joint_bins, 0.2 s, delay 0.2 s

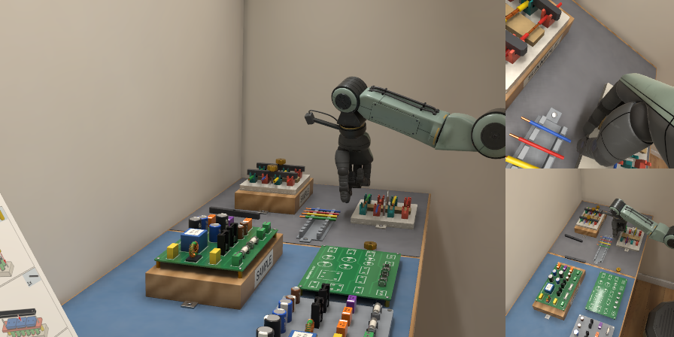R joints 9 33 74 -21 -106 79, 669 -147 907, -1 29 -96, -9 -95 -29, 0, tips 20 42 149, 21 71 150, 8 52 89, -14 49 80. Torso joints 707. Base. Camera 399 1483 1320, 30 -93 -21, -95 -31 2

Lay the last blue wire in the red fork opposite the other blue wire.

126 130 117 129 136 133 2 128 128 128 128 128 128 128 128 128 128 128 128 128 128 128 128
